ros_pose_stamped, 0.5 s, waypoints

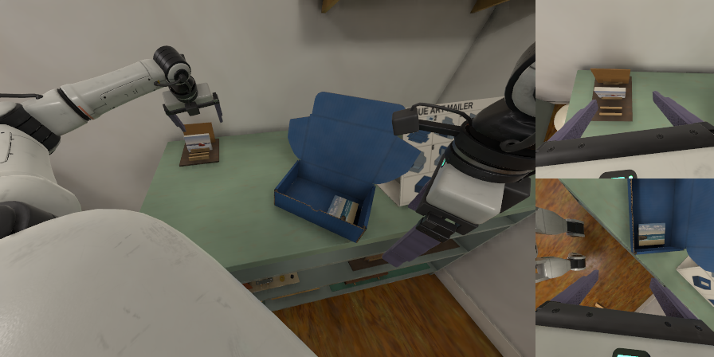R 427 -31 176, 14 -1 -99, 99 -7 14, 120. L 469 640 163, 39 44 -81, 84 -53 12, 128. Base. Head 39 42. Camera 134 52 460, 57 47 -68, 63 -78 0
right_pose: {position: {x: 0.4268, y: -0.0311, z: 0.1760}, orientation: {x: 0.732, y: 0.678, z: 0.048, w: 0.050}}
right_gripper: {position: 0.1196}
left_pose: {position: {x: 0.4692, y: 0.6402, z: 0.1634}, orientation: {x: -0.823, y: -0.475, z: -0.294, w: 0.099}}
left_gripper: {position: 0.1280}
base: {forward: 0.0000, left: 0.0000, turn_left: 0.000}
head: {pan: 0.682, tilt: 0.741}

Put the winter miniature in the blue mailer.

right_pose: {position: {x: 0.4269, y: -0.0310, z: 0.1758}, orientation: {x: 0.732, y: 0.678, z: 0.048, w: 0.050}}
left_pose: {position: {x: 0.4636, y: 0.7066, z: 0.1085}, orientation: {x: -0.822, y: -0.388, z: -0.375, w: 0.180}}
